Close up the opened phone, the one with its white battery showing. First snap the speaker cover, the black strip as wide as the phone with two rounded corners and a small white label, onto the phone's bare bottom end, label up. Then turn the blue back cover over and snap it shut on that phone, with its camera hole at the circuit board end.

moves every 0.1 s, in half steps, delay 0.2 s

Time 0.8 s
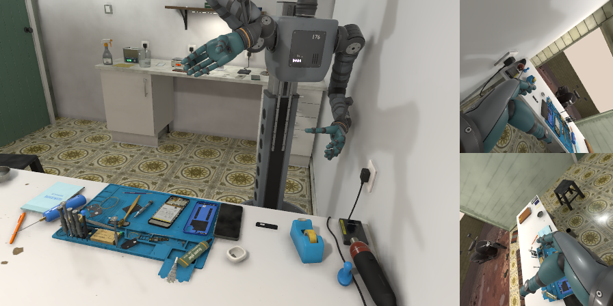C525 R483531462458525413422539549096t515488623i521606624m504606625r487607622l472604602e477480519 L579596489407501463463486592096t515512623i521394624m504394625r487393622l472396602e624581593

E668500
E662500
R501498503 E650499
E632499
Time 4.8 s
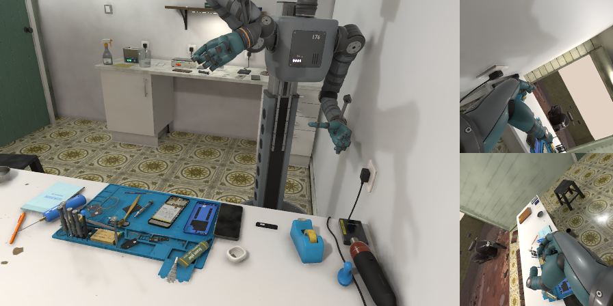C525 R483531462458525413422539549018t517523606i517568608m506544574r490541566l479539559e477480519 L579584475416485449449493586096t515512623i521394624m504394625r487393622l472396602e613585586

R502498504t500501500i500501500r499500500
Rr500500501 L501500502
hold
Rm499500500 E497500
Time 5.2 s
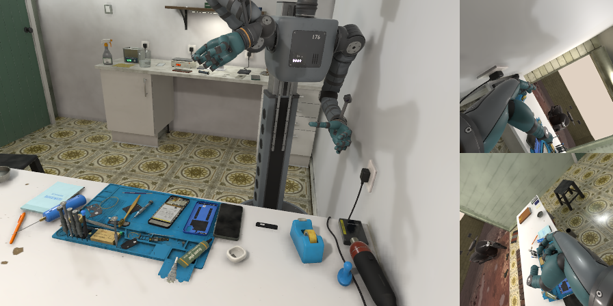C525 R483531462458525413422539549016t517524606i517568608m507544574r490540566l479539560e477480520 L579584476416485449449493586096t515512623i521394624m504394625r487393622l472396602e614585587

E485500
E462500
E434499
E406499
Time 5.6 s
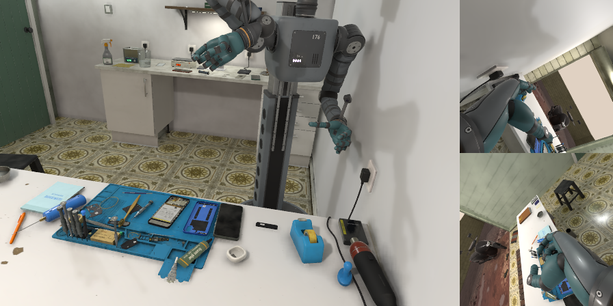C525 R483531462458525413422539549015t517525606i517568607m506544574r490540566l479539560e477480520 L579584476416485449449493586096t515512623i521394624m504394625r487393622l472396602e614585587

E380499
E360499
L501500501499500501500 E344498
E335498
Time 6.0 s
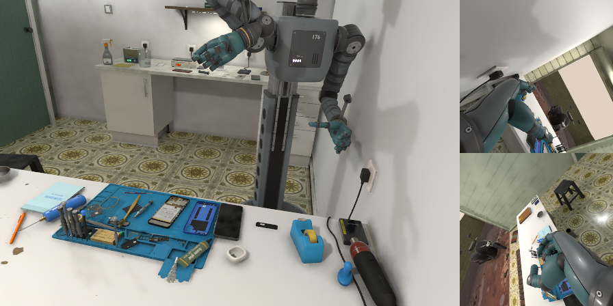C525 R483531462458525413422539549015t517525606i517568607m506544574r490540566l479539560e477480520 L579584476416485449449493586096t515512623i521394624m504394625r487393622l472396602e614585586

L501500503 E333498
E337498
E348498
E364499
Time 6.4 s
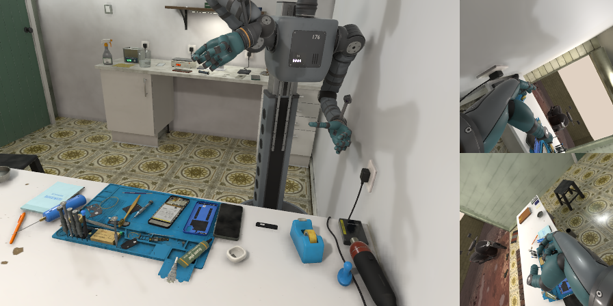C525 R483531462458525413422539549015t517525606i517568607m506544574r490540566l479539560e477480520 L579584476416484449449493586096t515512623i521394624m504394625r487393622l472396602e613585586

E387499
E413499
E444499
hold
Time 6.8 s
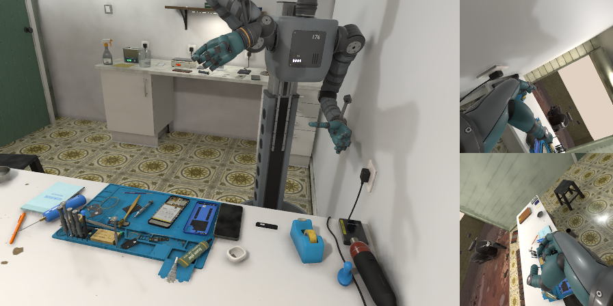C525 R483531462458525413422539549015t517525606i517568607m506544574r490540566l479539560e477480520 L579584476416484449449493586096t515512623i521394624m504394625r487393622l472396602e613585587

hold
hold
hold
hold
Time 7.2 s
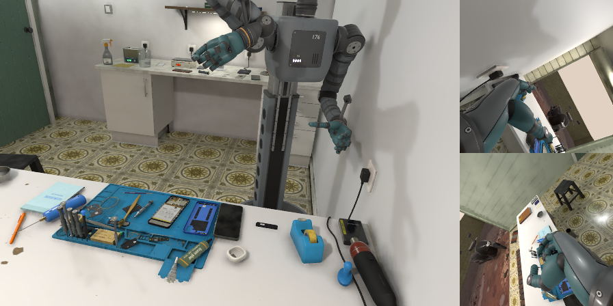C525 R483531462458525413422539549015t517525606i517568607m506544574r490540566l479539560e477480520 L579584476416484449449493586096t515512623i521394624m504394625r487393622l472396602e613585586

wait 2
R503502503 L501504501
R503514503e501514499 L501514501e501514499
R501530501e500532500 L501530501e503532500
R501542501e500542497 L501542501e499542501
R501550501e502544493 L501552501e489542500
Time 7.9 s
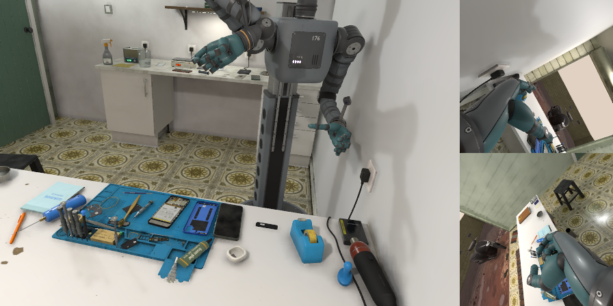C525 R483535462458525413422539549015t517525606i517568607m506544574r490540566l479539560e477483519 L579588476416484449449493586096t515512623i521394624m504394625r487393622l472396602e612588586

R503544503e502542496 L503546503e493540501
R503540503e500540500 L503540503e499540501
R503538503e500542500 L500540503e503540500
R501538501e500540500 L500540503e503540500
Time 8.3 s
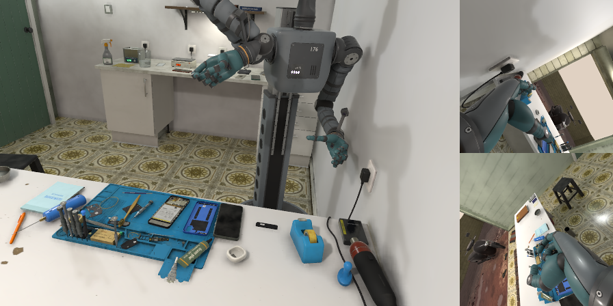C525 R483545462458525413422539549015t517525606i517568607m506544574r490540566l479539560e477493518 L579598476416484449449493586096t515512623i521394624m504394625r487393622l472396602e611597586

R501538501e500540500 L501538501e501540499
R500534503e500540503 L501536501e504540499
R501524504e498536510 L501526501e514540501
R503510503e498520507 Le513524499
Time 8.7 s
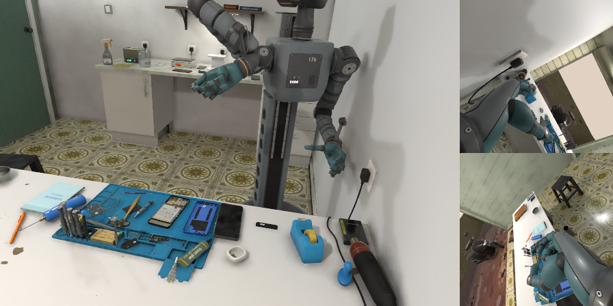C525 R483553462458525413422539549015t517525606i517568607m506544574r490540566l479539560e477500518 L579606476416484449449493586096t515512623i521394624m504394625r487393622l472396602e611604586

hold
hold
hold
hold
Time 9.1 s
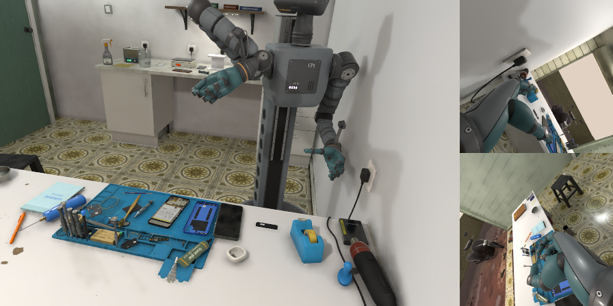C525 R483555462458525413422539549015t517525606i517568607m506544574r490540566l479539560e477504520 L579608476416484449449493586096t515512623i521394624m504394625r487393622l472396602e613609587

hold
R501502501
R501508501502500496500
R503516503506500489500
R504526504509500483500e490506507
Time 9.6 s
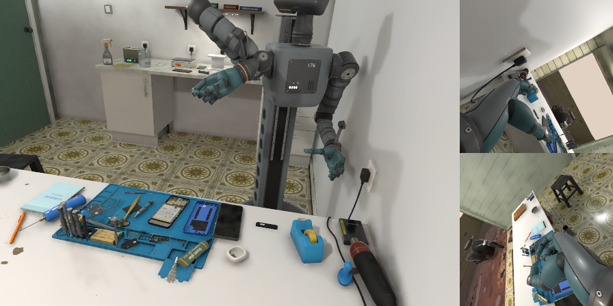C525 R483556462458526413423540549015t517525606i517568607m506544574r490540566l479539560e477505519 L579608476416484449449493586096t515512623i521394624m504394625r487393622l472396602e613609586

R506534503511500479500e490508507
R508542503514500474500e486512508
R515548505517498468500e481516509
R524554505516496461500e480520510
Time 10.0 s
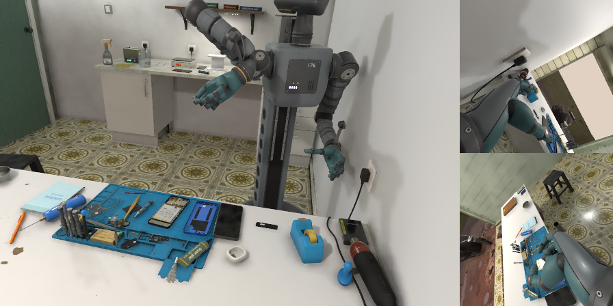C525 R484563463462537415428546552015t517525606i517568607m506544574r490540566l479539560e475506520 L579609476416484449449493586096t515512623i521394624m504394625r487393622l472396602e613609586

R532558503516496455500e477524510
R542556502515496448500e475528512
R558552501514494441500e472532514
R571546500511492435500e472538514
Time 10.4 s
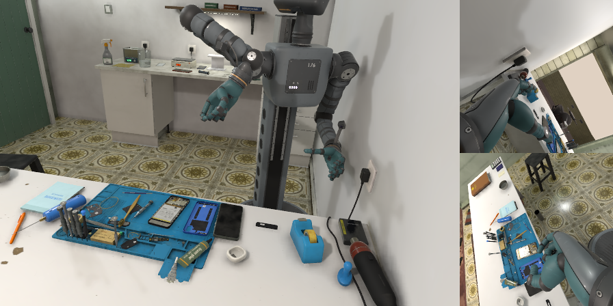C525 R492577463482559421447562558015t517525606i517568607m506544574r490540566l479539560e469512523 L579608476416484449449493586096t515512623i521394624m504394625r487393622l472396602e613609586

R585536498509490430500e471544516
R595520494503488424500e472546517
R604498489499488419500e474550516
R610474484492490415500e474554516
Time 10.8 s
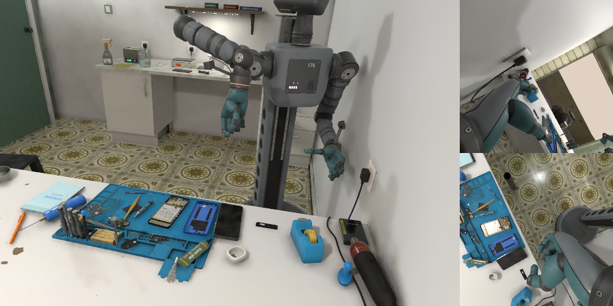C525 R511586462521563425481578560015t517525606i517568607m506544574r490540566l479539560e463520526 L579609476416484449449493586096t515512623i521394624m504394625r487393622l472396602e613609586

R606450476486494410500e477562513
R594424466480500407500e480566510
R573404455476508408500e484572504
R546392444473516411500e487574501
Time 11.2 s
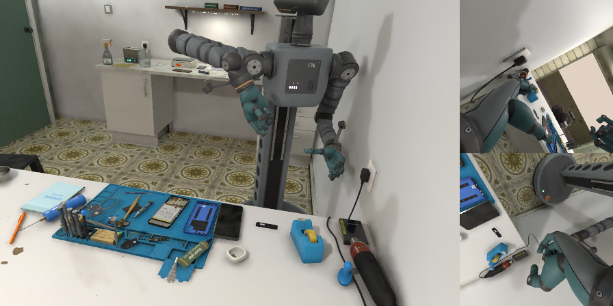C525 R535574456556528422533578553015t517525606i517568607m506544574r490540566l479539560e459532529 L579609476416484449449493586096t515512623i521394624m504394625r487393622l472396602e613609586

R514388436473526414500e493574498
R482396427475538420500e497576494
R455414422482546424500e505576485
R433444421492552432500
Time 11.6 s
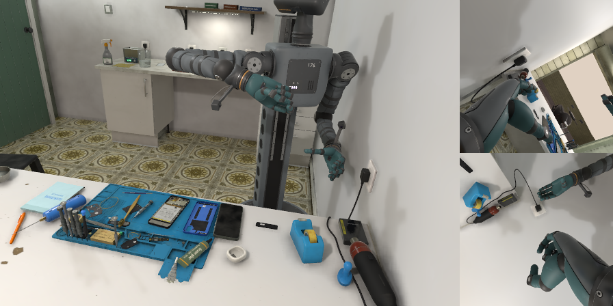C525 R539551444546483413579552531015t517525606i517568607m506544574r490540566l479539560e457544529 L579609476416484449449493586096t515512623i521394624m504394625r487393622l472396602e613609586

R421478423505556441500e515576481
R422516430518556448500e521570475
R433554439530552459500e527564470
R451582450541546465500e530564470
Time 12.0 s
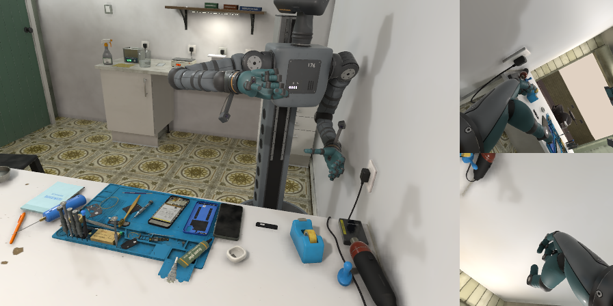C525 R519543424489474404599504488015t517525606i517568607m506544574r490540566l479539560e460563524 L579608476416484449449493586096t515512623i521394624m504394625r487393622l472396602e613609586

R473606462552538468500e536558465
R493620474558532466500e541554462
R505624485561530455500e547552462
R510618493561536439500e551550461
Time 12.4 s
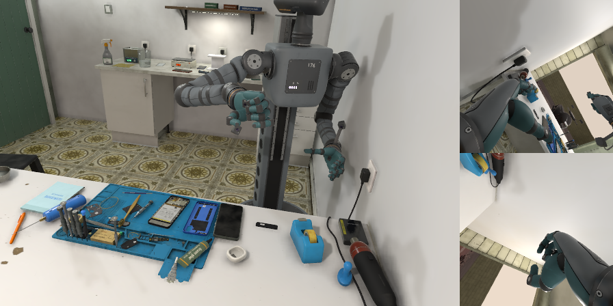C525 R511563415461510409591491460015t517525606i517568607m506544574r490540566l479539560e465573519 L579609476416484449449493586096t515512623i521394624m504394625r487393622l472396602e613609587

R516602499551542431500e551542464
R518584502541544435500e548536472
R520568507534544442500e545528475
R522560509531544448500e542524478
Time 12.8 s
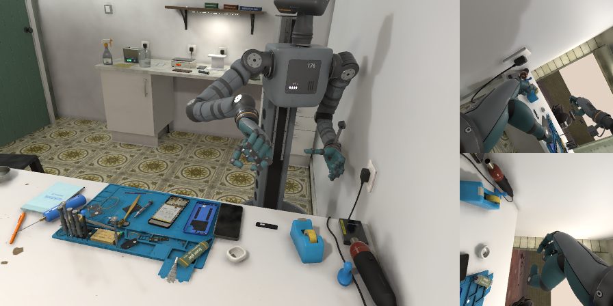C525 R514592415458569441563475427015t517525606i517568607m506544574r490540566l479539560e479585509 L579608476416484449449493586096t515512623i521394624m504394625r487393622l472396602e613609587

R526554511528542453500e542522478
R531546513523540457500e542518481
R532540514523538463500e539516483
R530534515520536468500e536512483
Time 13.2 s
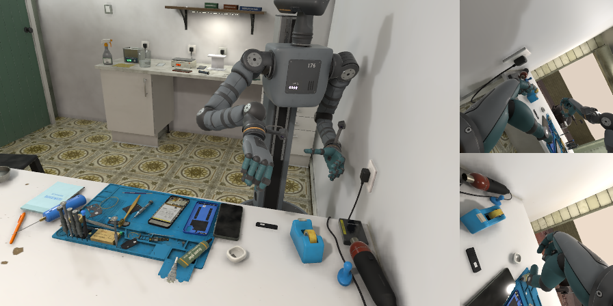C525 R520606418474592469526476406015t517525606i517568607m506544574r490540566l479539560e488590505 L579609476416484449449493586096t515512623i521394624m504394625r487393622l472396602e613609587

R529530514518534472500e533510486
R526526514517530477500e530508489
R525520512514526482500e526506490
R522516512511522485500e522506491
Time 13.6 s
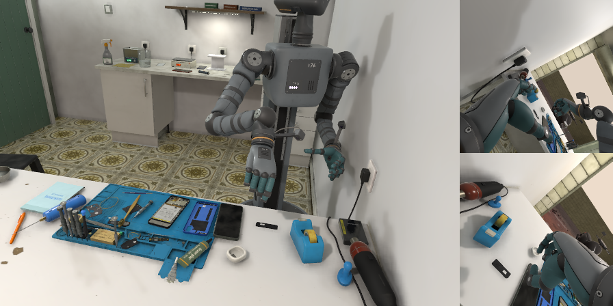C525 R526613421488598487500487401015t517525606i517568607m506544574r490540566l479539560e493592503 L579608476416484449449493586096t515512623i521394624m504394625r487393622l472396602e613609587

R518512511508518488500e519504494
R514508509507512490500e514502495
R510504507506508495500
R507502505503506497500
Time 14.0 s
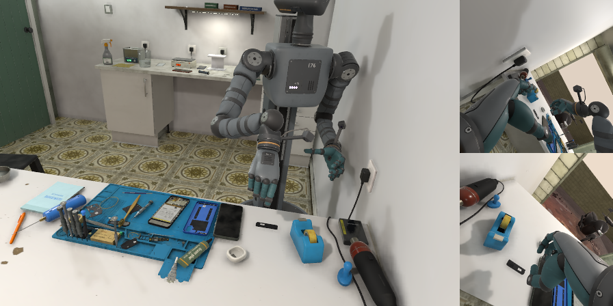C525 R531616424498600496482496402015t517525606i517568607m506544574r490540566l479539560e499593501 L579608476416484449449493586096t515512623i521394624m504394625r487393622l472396602e612609587

hold
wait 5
R499498501
hold
hold
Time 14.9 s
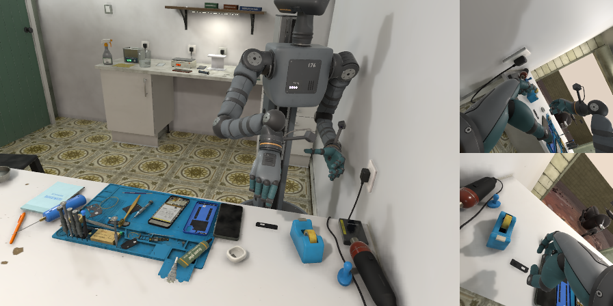C525 R532617424500600498480498402015t517525606i517568607m506544574r490540566l479539560e500593500 L579609476416484449449493586096t515512623i521394624m504394625r487393622l472396602e612609587

R501500501
R501504501
R503524500
R501544499
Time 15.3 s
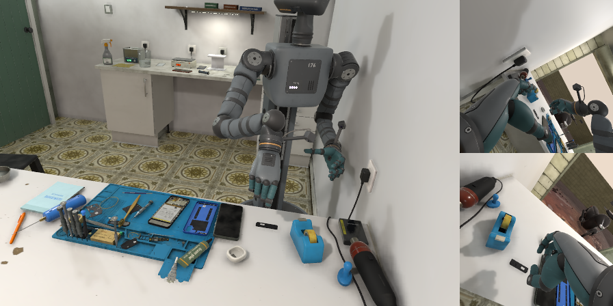C525 R531617424499600498480498402015t517525606i517568607m506544574r490540566l479539560e500593500 L579609476416484449449493586096t515512623i521394624m504394625r487393622l472396602e612609587

R501552499
R503550497
R503542497
R501532499497500500500
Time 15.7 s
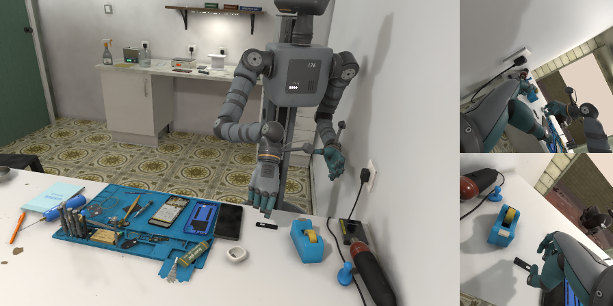C525 R532626423499600498480498402015t517525606i517568607m506544574r490540566l479539560e500596502 L579609476416484449449493586096t515512623i521394624m504394625r487393622l472396602e612609587

R501516501
hold
R501498501
hold
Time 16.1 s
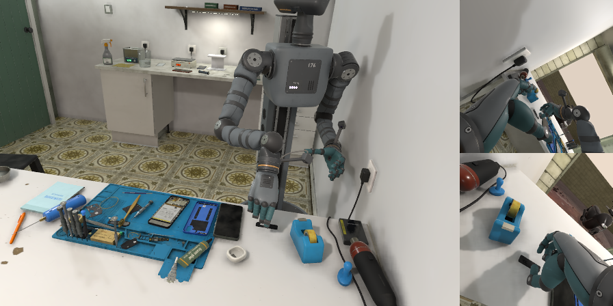C525 R532632423500600497480497402015t517525606i517568607m506544574r490540566l479539560e501598504 L579609476416484449449493586096t515512623i521394624m504394625r487393622l472396602e613609587

R500500503
R503508506
R505516512501498501500
R505520512
R503520506
R501516501
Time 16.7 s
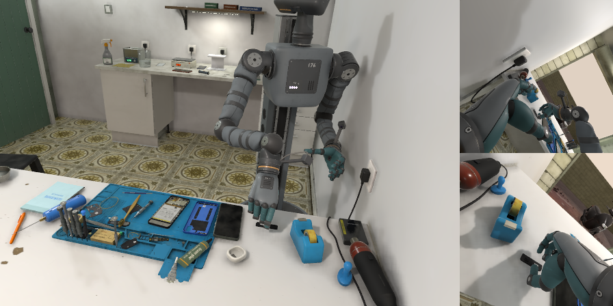C525 R532634424499600497480497402015t517525606i517568607m506544574r490540566l479539560e501598505 L579609476416484449449493586096t515512623i521394624m504394625r487393622l472396602e612609587

R501510501
hold
hold
hold
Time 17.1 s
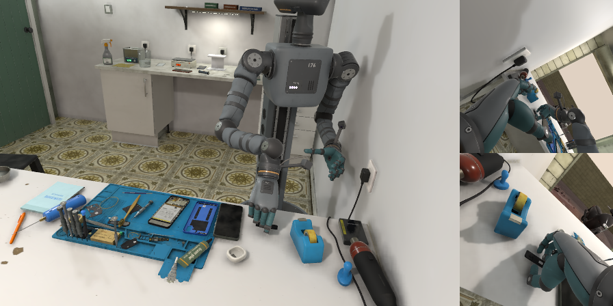C525 R533638424499600498481497402015t517525606i517568607m506544574r490540566l479539560e502599506 L579609476416484449449493586096t515512623i521394624m504394625r487393622l472396602e612609587

R501500501
R501502501
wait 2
Rt500505500i500495500
hold
Ri500495500
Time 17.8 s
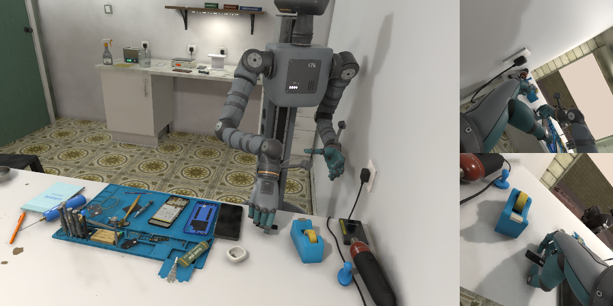C525 R533638424499600497481497402015t517526606i517568607m506544574r490540566l479539560e502599506 L579609476416484449449493586096t515512623i521394624m504394625r487393622l472396602e612609587

R500498503i500495500
hold
Rt500502500i500495500
Rt500503500i500495500
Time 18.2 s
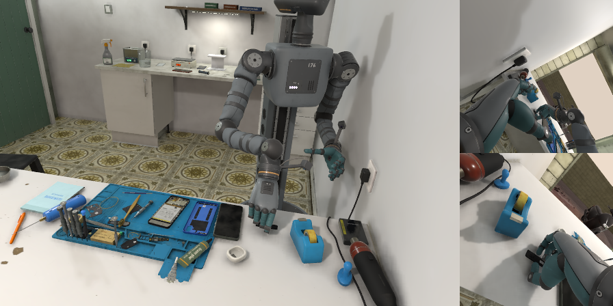C525 R533638424499600498481497402007t517531606i518562608m506543574r490540566l479539560e502599506 L579609476416484449449493586096t515512623i521394624m504394625r487393622l472396602e612609587

Rt500503500i500495500
R500500500t501500500i500499499r500500499l500500499
Rt501503498i501496497m500500499r500500498l500500498
Rm500500497r500500497l501500497
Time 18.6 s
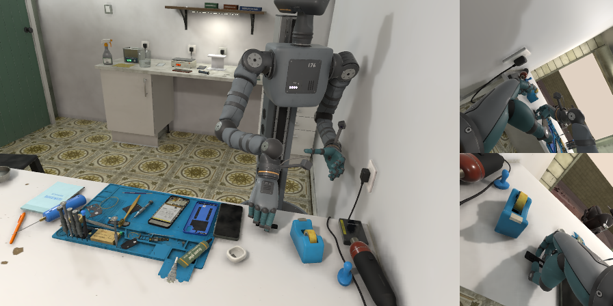C525 R533638424499600497481497402004t517532607i518559609m506543574r490540566l479539560e502599506 L579608476416484449449493586096t515512623i521394624m504394625r487393622l472396602e613609587

Rt500504498i501495498r500500497
Rt500505498i501494498m500500497r500500497l501500497
Ri501493497m500500497r500500497
Rt500506497m500500497r500500497l500500498
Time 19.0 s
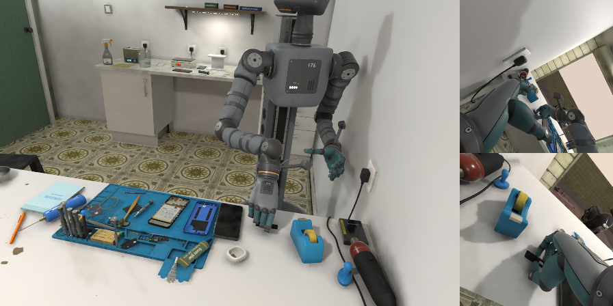C525 R533638424499600498481497402004t518532606i518560608m506544571r490540563l479539556e502599506 L579609476416484449449493586096t515512623i521394624m504394625r487393622l472396602e613609587

R501490501i501492496m500500497l500501498
R500474503500498500500
R500468503500490500500t501508496i502491495m500500497r500501498l500501498
R500476506500478500500
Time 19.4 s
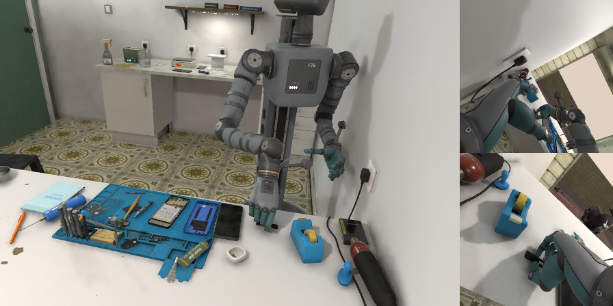C525 R533637424499600498481498402004t518532607i518559608m506544567r490540560l479540554e502599506 L579609476416484449449493586096t515512623i521394624m504394625r487393622l472396602e612609587

R501488507500468500500
R502496509499464499500t500509495m500501498r499501498l500501499
R502498509499464499500
R501498507500464500500
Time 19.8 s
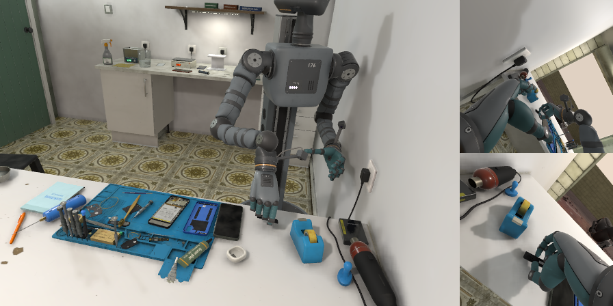C525 R533633425500600498499498400004t518532607i519559608m506544565r490541558l479541552e498597506 L579608476416484449449493586096t515512623i521394624m504394625r487393622l472396602e613609587

R501500507500462500500i501491495r500501499l500500499
R501500510500462500500
R501498510500464500500
R501498507500464500500
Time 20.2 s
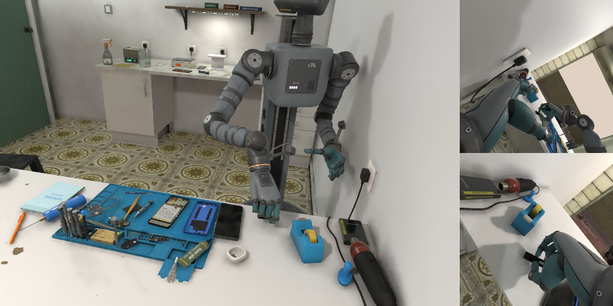C525 R533633427501600497528497404005t518532607i518559608m506545563r490542556l478542551e492595508 L579609476416484449449493586096t515512623i521394624m504394625r487393622l472396602e613609587

R501498507500464500500
R502498509500462500500
R502498509500462500500
R502498509500464500500
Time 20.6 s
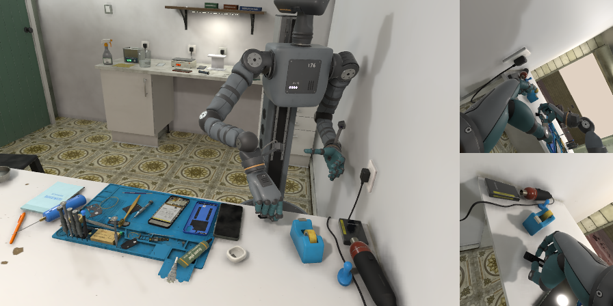C525 R533633428501600498556498417005t518532607i518559608m506545563r490542556l478541551e487591507 L579609476416484449449493586096t515512623i521394624m504394625r487393622l472396602e613609587

R500498508499464499500
R500500508500462500500
R501498507499462501500
R502498509499462501500
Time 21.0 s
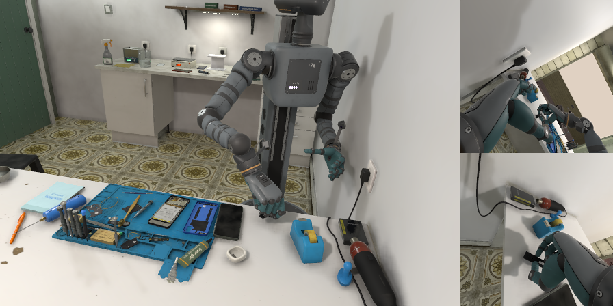C525 R533633430502600498575497433005t518532607i518559608m506545563r490542556l478541551e486589505 L579609476416484449449493586096t515512623i521394624m504394625r487393622l472396602e612609587

R502498509500464500500
R502500509500464500500
R502500509500462500500
R502498509500462500500
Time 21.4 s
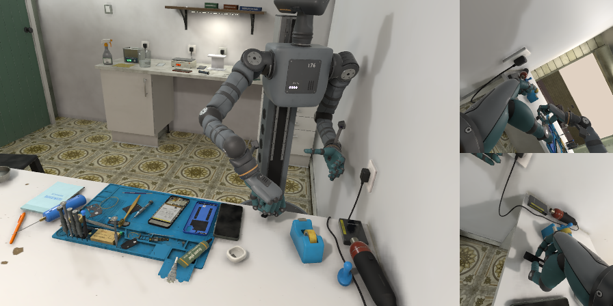C525 R533633431503600498590497457005t518532607i518559608m506545563r490542556l478541551e488587502 L579609476416484449449493586096t515512623i521394624m504394625r487393622l472396602e612609587

R502498509500464500500
R502498509500464500500
R500498508499466501500
R502500509499470501500
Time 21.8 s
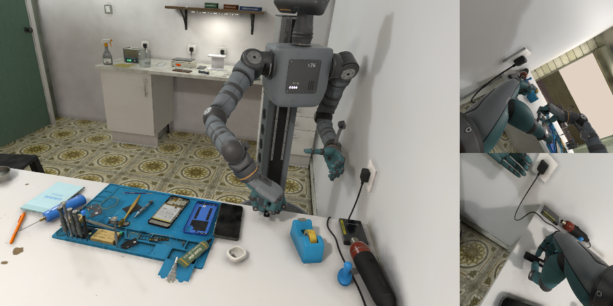C525 R534633433503600499599497484004t518532607i518559608m506545563r490542556l478541551e492585497 L579609476416484449449493586096t515512623i521394624m504394625r487393622l472396602e612609587

R501506507500476500500
R501516504500484500500
R501522504500490500500
R501522504
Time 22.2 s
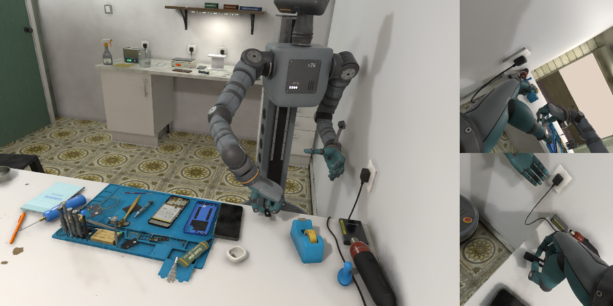C525 R534634434503600499600497505004t518532607i518559608m506545563r490542556l478541551e496583493 L579609476416484449449493586096t515512623i521394624m504394625r487393622l472396602e612609587

R501516501
hold
hold
hold
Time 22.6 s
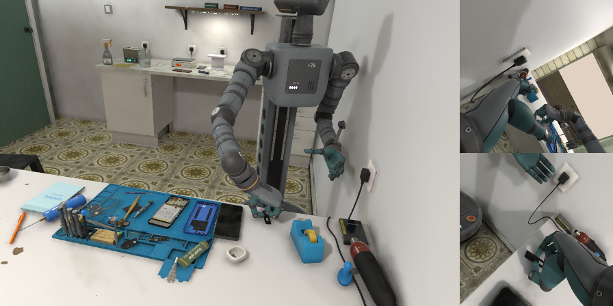C525 R534638434504600500600496508004t518533607i518560608m506545563r490542556l478541551e499583492 L579608476416484449449493586096t515512623i521394624m504394625r487393622l472396602e612609587

Rt500504498i501495498
Rt500500501i500499500
Rt500499500i500501500
Rt500498500i500502500
Rt500497501i500503500
Rt500496500i499504500
Rt500492501i499509500m500499504r500500503l500500502
Rt499491501i499506500m500499507r500499504l500499503
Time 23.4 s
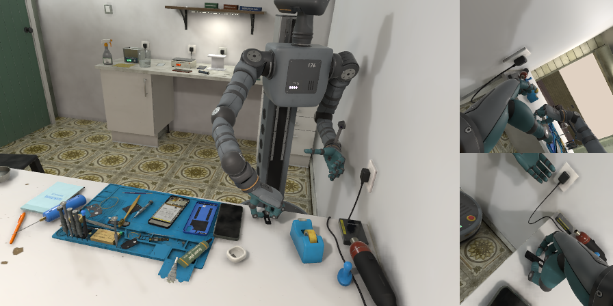C525 R534638434503600500600497508008t518531607i518562608m506545563r490542556l478541551e499583492 L579609476416484449449493586096t515512623i521394624m504394625r487393622l472396602e612609587

Rt499493501m500499507r500497504l501498506
R500500503t499496500m500500506r500499505
Rm500500504r500499505l500500503
Rm500500503r500501503l500500502
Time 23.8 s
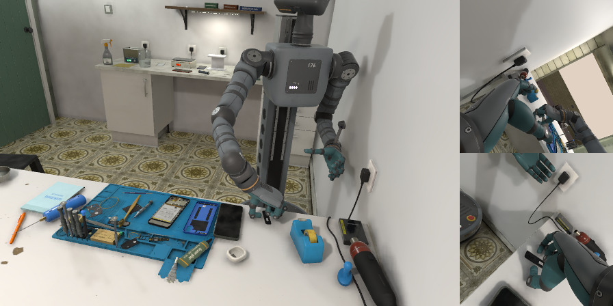C525 R534638434503600500600497508018t517522607i517568608m506543570r490540561l478540556e499583492 L579608476416484449449493586096t515512623i521394624m504394625r487393622l472396602e612609587

R500492503500502500500t501500500r500500503l501499502
R501476501500506500500t500501500i500498499
R501470501500514500500t500505499i501495498m500500498r500500499l500500499
R501482501500526500500t500508498i501492497m500500497r500500497l500500497
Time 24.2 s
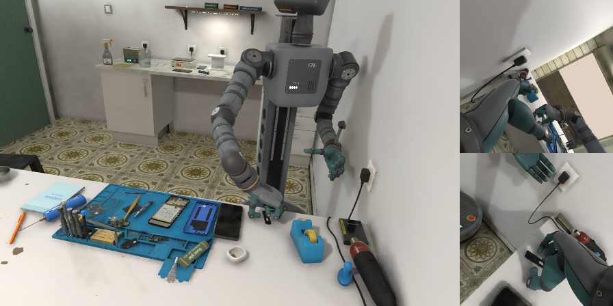C525 R534637434503600500600497507019t517522606i517569608m506543574r490540566l479539559e498583493 L579609476416484449449493586096t515512623i521394624m504394625r487393622l472396602e612609587

R501492501500534500500t500501500i500501500m500500501r500500501l500500501
R501494501501536501500t500499501i499505502r500500502
R501494501501538501500t500498501i499505502l500500502
R501494501499538501500
